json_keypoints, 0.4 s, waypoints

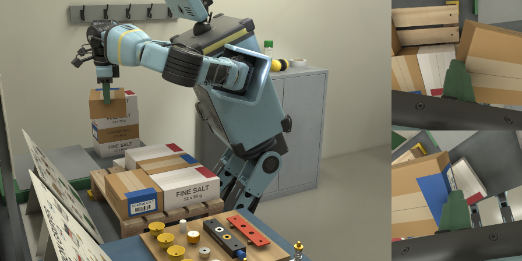R 469 27 1102, 2 12 -99, -11 -99 -12, 0. L 486 218 1105, -1 -11 -99, -10 -99 11, 0. Base. Camera 586 1627 1453, -26 -91 -31, -96 27 -1
{"right": {"points": [466.6, 11.9, 1220.9, 469.6, 36.6, 1103.1, 467.4, 16.9, 1100.6]}, "left": {"points": [487.9, 230.9, 1224.6, 485.4, 208.0, 1106.4, 487.3, 227.7, 1104.2]}, "base": [0.0, 0.0, 0.000]}

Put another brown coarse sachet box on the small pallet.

{"right": {"points": [464.7, 15.0, 1223.0, 468.7, 43.1, 1106.0, 466.5, 23.5, 1102.9]}, "left": {"points": [487.3, 225.8, 1226.8, 484.4, 198.8, 1109.5, 486.6, 218.7, 1106.6]}, "base": [14.1, 1.2, 0.054]}
